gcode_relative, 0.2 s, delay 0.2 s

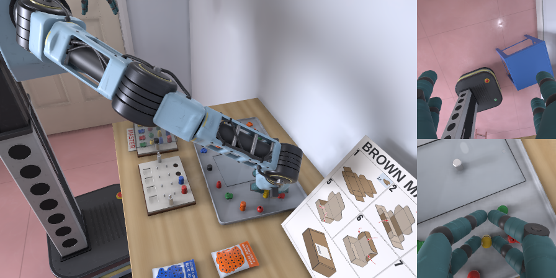R 486 -517 42, 26 43 -86, 86 -51 0, 0, tips 19 -7 131, 19 9 131, -19 14 132, -19 -14 132. L 276 478 247, 0 0 -100, 93 -38 0, 112, tips 19 66 131, 19 -66 131, -19 -66 131, -19 66 131. Base. Camera 99 -921 660, 34 68 -65, 90 -45 1

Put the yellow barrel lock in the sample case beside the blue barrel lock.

T1 G91 G1 X-2.2 Y2.2 Z17.6
T1 M100 (thumb) 0.0 1.5 -1.7
T1 M100 (index) 0.0 -1.2 -2.4
T1 M100 (middle) 0.0 -6.1 -2.2
T1 M100 (ring) 0.0 6.2 -2.2
